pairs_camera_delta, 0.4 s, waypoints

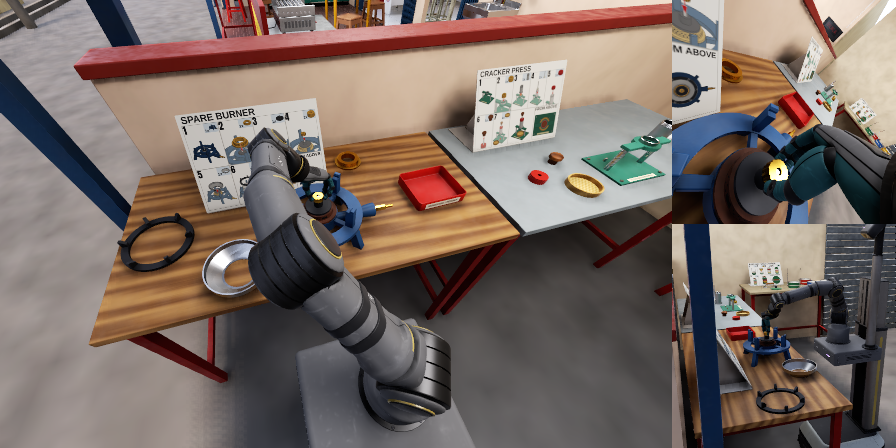R -49 -78 703, 0 64 77, 90 -33 28, 23, tips 12 21 105, 18 56 106, 3 56 105. Base. Camera 1456, 0 -64 -77

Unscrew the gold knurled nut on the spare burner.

position x=+0 y=+0 z=+0 rotation rx=-0.1 ry=-36.3 rz=-43.5 grip=-16 thumb thumb_x=+3 thumb_y=+22 thumb_z=-7 index index_x=+0 index_y=-14 index_z=-4 middle middle_x=+1 middle_y=-6 middle_z=-3 | base forward=+0 left=+0 turn_left=+0.0
